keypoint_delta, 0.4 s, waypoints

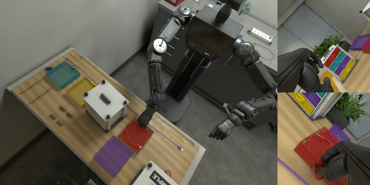R 167 966 346, -5 100 -6, -53 -7 -85, 4, tips 14 30 104, 18 47 105, 4 46 105, -10 45 102, -23 42 92. L 459 754 229, -34 86 -38, 75 50 44, 15, tips 14 -20 90, 14 -59 91, 5 -37 62, -8 -34 55, -18 -33 50. Base. Camera 1010, 12 85 51, 99 -14 0

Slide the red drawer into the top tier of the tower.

R506472516484498467491494474t502533483i498477488m500491495r501494497l500500500 L500500500503502502496498498t500501500i500500500m500500500r500500500l500500500 B500500500
